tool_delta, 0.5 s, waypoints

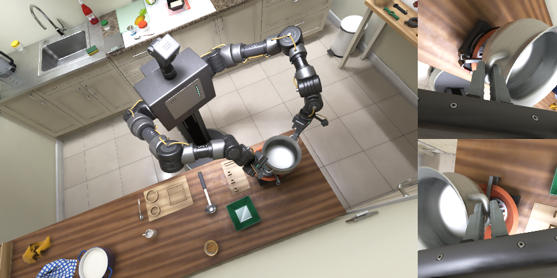R 87 1034 294, 50 86 -8, -67 32 -66, 11. L 253 1035 457, -26 89 -38, -61 -45 -65, 10. Base. Camera 1348, -16 89 42, 98 18 0

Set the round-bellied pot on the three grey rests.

R454511470488510527490 L506522507498487527490 B500500500
